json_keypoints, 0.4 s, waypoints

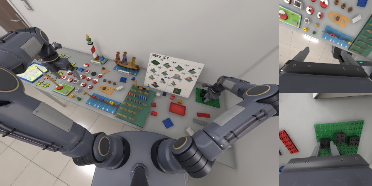R 481 -535 31, 0 0 -100, 96 -28 0, 31. L 414 454 308, 0 0 -100, 0 -100 0, 110. Base. Camera 43 5 716, 56 3 -83, 6 -100 0
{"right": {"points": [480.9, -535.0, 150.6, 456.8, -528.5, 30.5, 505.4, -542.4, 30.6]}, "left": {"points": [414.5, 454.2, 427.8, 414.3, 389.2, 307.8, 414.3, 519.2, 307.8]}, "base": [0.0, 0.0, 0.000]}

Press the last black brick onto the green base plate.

{"right": {"points": [479.7, -532.9, 137.9, 470.0, -530.4, 17.9, 489.4, -535.9, 17.9]}, "left": {"points": [414.8, 454.1, 427.6, 414.7, 389.2, 307.6, 414.7, 519.2, 307.6]}}
